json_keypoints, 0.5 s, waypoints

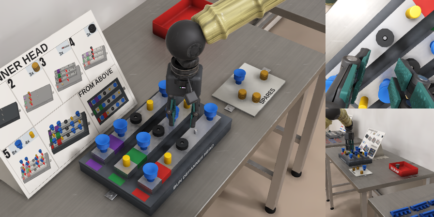R 628 -191 985, 0 -1 -100, 96 27 0, 39. Base. Camera 343 642 1871, 27 -66 -70, -93 -38 0
{"arm": {"points": [627.4, -189.9, 1104.9, 599.4, -199.0, 984.9, 655.9, -183.1, 984.9]}, "base": [0.0, 0.0, 0.000]}

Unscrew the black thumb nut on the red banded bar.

{"arm": {"points": [613.8, -152.7, 1094.5, 584.3, -154.8, 974.6, 642.8, -151.0, 974.4]}}
